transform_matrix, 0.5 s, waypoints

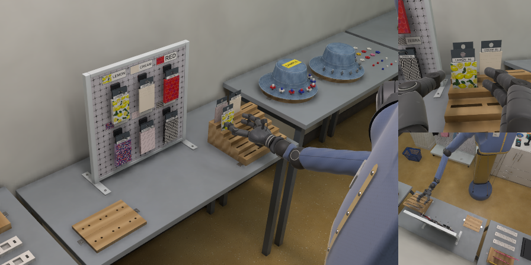R 629 -969 912, 89 -46 -1, -46 -88 -12, 84, tips 0 -54 177, 15 53 178, -15 53 178. Base. Camera 221 834 2076, 26 -79 -56, -94 -34 5
matrix: -0.048 -0.457 0.888 0.629 -0.108 -0.881 -0.460 -0.969 0.993 -0.118 -0.007 0.912; gripper: 0.084; thumb: 0.000 -0.054 0.177; index: 0.015 0.053 0.178; middle: -0.015 0.053 0.178
base: 0.000 0.000 0.000

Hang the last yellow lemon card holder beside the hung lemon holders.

matrix: -0.047 -0.460 0.887 0.672 -0.109 -0.880 -0.462 -0.990 0.993 -0.118 -0.008 0.912
